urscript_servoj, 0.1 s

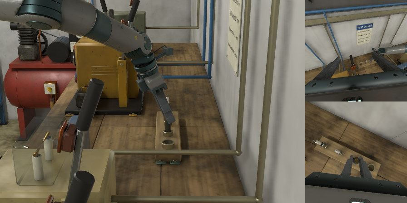R joints 87 6 -119 62 82 -46 -133, 801 0 92, 37 12 -92, 31 -95 0, 25. L joints 90 72 -50 140 74 -78 -122, 548 296 568, 83 -25 -50, -24 -97 8, 128. Torso joints 887. Camera 789 -1267 612, -3 94 -35, 100 3 -1
servoj([1.5123, 0.1120, -2.0687, 1.0874, 1.4386, -0.7962, -2.3163]) # right
rq_move(206) # right
servoj([1.5760, 1.2639, -0.8727, 2.4442, 1.2912, -1.3583, -2.1375]) # left
rq_move(0) # left
set_torso([0.887])

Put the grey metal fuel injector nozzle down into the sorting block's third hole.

servoj([1.4978, 0.1081, -2.0701, 1.0741, 1.4313, -0.7877, -2.3184]) # right
rq_move(255) # right
